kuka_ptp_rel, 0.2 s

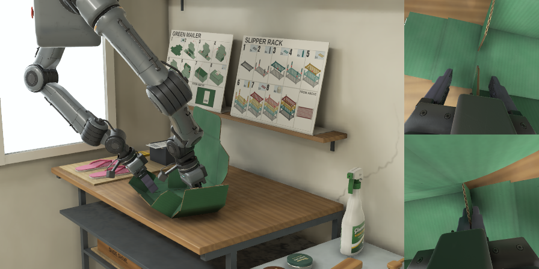R joints 39 21 -95 79 -27 -49 108, 387 -49 42, 32 6 -94, 18 -98 0, 6. L joints -30 18 -36 94 34 -31 24, 254 200 30, 55 11 -83, 19 -98 0, 75. Torso joints 681. Base. Camera -11 -1869 695, 21 95 -23, 98 -22 0

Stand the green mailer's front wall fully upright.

R: PTP_REL {A1 -0.03, A2 0.12, A3 -0.03, A4 0.16, A5 -0.01, A6 -0.06, A7 0.04}
R: GRIP(0.0)
L: PTP_REL {A1 2.59, A2 -0.12, A3 2.47, A4 0.88, A5 -4.81, A6 -6.38, A7 0.84}
